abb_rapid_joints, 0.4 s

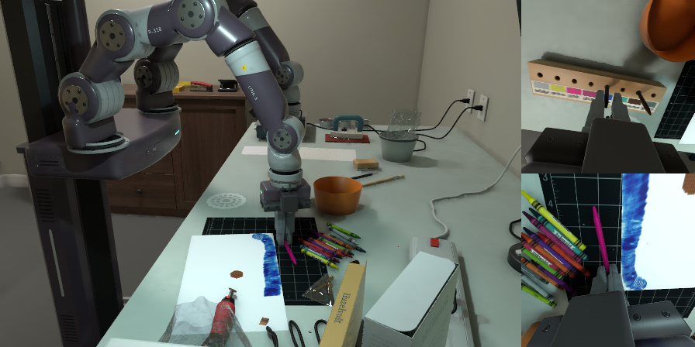R joints 8 39 26 86 0 30 64, 479 -245 14, 0 0 -100, -95 -32 0, 7. L joints -20 30 22 88 0 40 21, 462 42 94, 0 1 -100, 0 -100 -1, 16. Torso joints 624. Base. Camera 539 -1031 442, -13 93 -34, 99 13 -1
T_ROB_R: MoveAbsJ [7.5,39.1,25.5,85.9,-0.1,29.6,64.1], vmax, fine, tool0;
T_ROB_R: g_MoveTo 6.7;
T_ROB_L: MoveAbsJ [-20.2,30.2,22.2,87.8,-0.4,39.9,20.6], vmax, fine, tool0;
T_ROB_L: g_MoveTo 15.9;
Set_torso [624.1];
Set_base [0.0,0.0,0.0];

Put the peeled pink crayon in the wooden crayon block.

T_ROB_R: g_MoveTo 6.0;
T_ROB_L: MoveAbsJ [-20.2,26.9,20.4,88.5,-0.3,44.3,20.6], vmax, fine, tool0;
Set_base [-0.1,0.0,0.0];
